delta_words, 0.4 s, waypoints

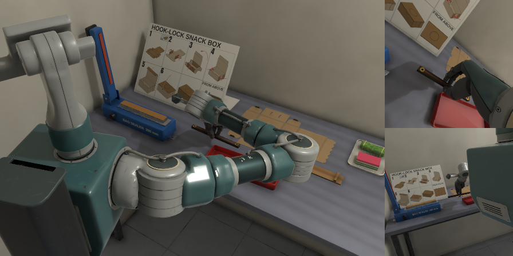R 67 792 960, 3 100 4, 56 -5 83, 9, tips 14 33 124, 24 57 125, 6 57 125, -10 42 56, -22 42 51. Camera 860, -1 63 78, 100 1 0

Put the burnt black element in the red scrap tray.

R right 82 up 10 near 107 ccw 5 close 9t502512496i499495498m500494498r500500500l501500500
